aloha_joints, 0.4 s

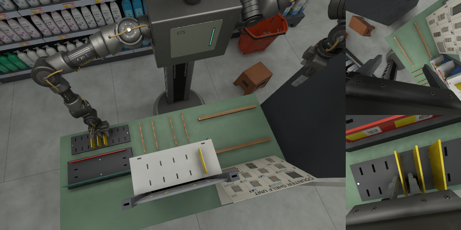R joints 56 82 -125 96 -6 -12 -84, 287 -592 14, 27 0 -96, 0 -100 0, 26. L joints 158 50 -135 126 -78 38 -161, 381 379 508, 0 0 -100, 71 -70 0, 110. Torso joints 824. Base. Camera 667 -220 1109, -35 8 -93, 23 97 -1
[2.753, 0.879, -2.362, 2.204, -1.361, 0.661, -2.817, 1.00, 0.981, 1.423, -2.183, 1.675, -0.098, -0.214, -1.463, 0.24, 0.824, 0.000, 0.000, 0.000]

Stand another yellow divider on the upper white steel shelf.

[2.754, 0.879, -2.362, 2.205, -1.361, 0.661, -2.816, 1.00, 0.978, 1.425, -2.184, 1.681, -0.085, -0.222, -1.468, 0.00, 0.824, 0.000, 0.000, 0.000]
